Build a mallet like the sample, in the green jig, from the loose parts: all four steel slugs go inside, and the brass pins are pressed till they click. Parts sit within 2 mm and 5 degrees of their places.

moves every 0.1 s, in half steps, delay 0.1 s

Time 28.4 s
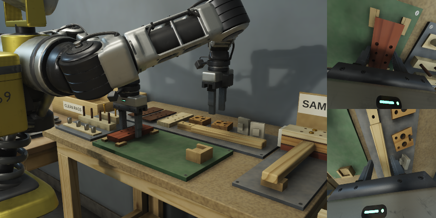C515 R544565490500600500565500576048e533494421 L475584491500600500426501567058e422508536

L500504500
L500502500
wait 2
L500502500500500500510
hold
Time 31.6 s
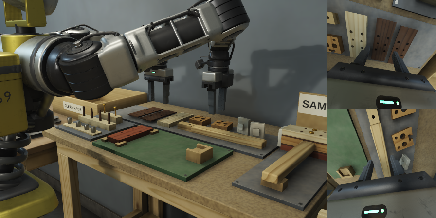C515 R544565490500600500565500576048e533494421 L497570547500600500426500568064e427510533

L498530499
L500548500500498500500
L500556500
L500550500
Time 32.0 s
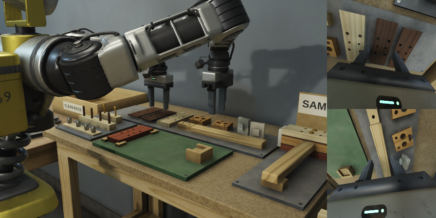C515 R544565490500600500565500576048e533494421 L497577547500600500426500567064e427513534

L500534500
L500516500
L500506500
hold
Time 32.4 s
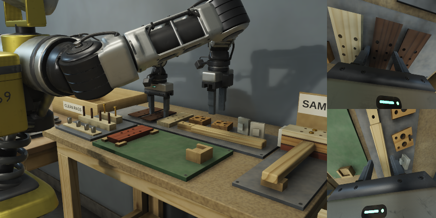C515 R544565490500600500565500576048e533494421 L497583547500600500426500567064e427517534

hold
L500500500501500498460
L500500500501500498460
L500500500500500500460
L500500500500500500490
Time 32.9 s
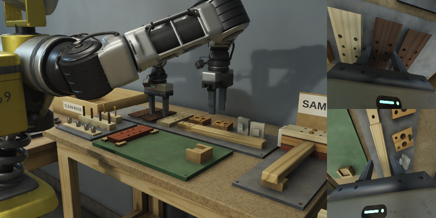C515 R544565490500600500565500576048e533494421 L497584547500600500426500567057e427517534

L500496500500500500490
L499480497500500500490
L496464489
L483462457
